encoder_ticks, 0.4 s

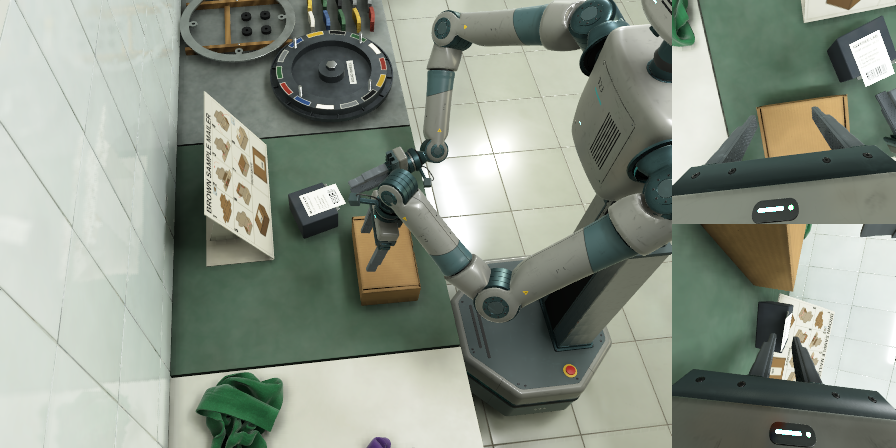R joints 51 44 -113 98 -57 -62 40, 637 -209 904, 94 28 -17, 17 5 98, 30. L joints 40 5 -37 98 23 -115 42, 634 54 1003, 21 0 -98, -1 -100 0, 102. Torso joints 889. Base. Camera 801 845 2399, -6 -53 -85, -99 11 0
2623,2546,759,3161,1398,1346,2502,30,2501,2111,1623,3158,2306,736,2524,102,889,0,0,2048

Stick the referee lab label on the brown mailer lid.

2633,2508,779,3094,1413,1386,2520,30,2501,2110,1623,3158,2306,736,2524,102,889,0,0,2048
